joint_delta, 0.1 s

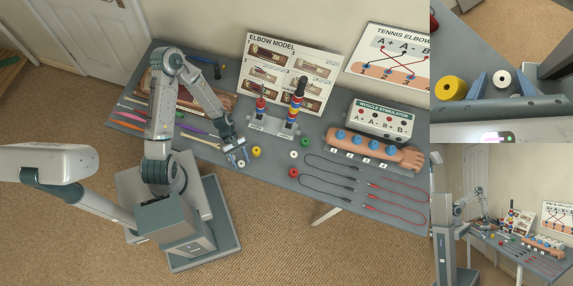R joints 24 55 -41 135 -25 20 -41, 67 -322 16, -70 -13 -71, -19 98 0, 51. Torso joints 506. Base. Camera -359 -167 1324, 39 -5 -92, -30 -95 -8

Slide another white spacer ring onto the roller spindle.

R501502500501501494502466 B500500500
